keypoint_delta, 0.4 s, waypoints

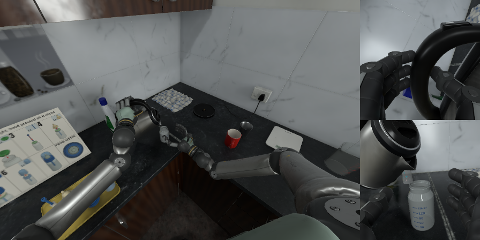R -48 577 525, -72 -12 68, 69 0 72, 79, tips 0 -49 145, 23 48 147, 0 48 147, -23 48 147. L -247 392 548, -18 4 98, 43 90 4, 24, tips 0 23 145, 23 -14 146, 0 -19 146, -23 -19 146. Base. Head -17 42. Camera 692, 0 67 74, 100 0 0

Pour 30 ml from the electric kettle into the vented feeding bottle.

R500500500497499496504499502t500499500i500500500m500500500r500500500 L502499500493486500507512501t500465483i500511496m500519493r500520492 B500500500 E501500
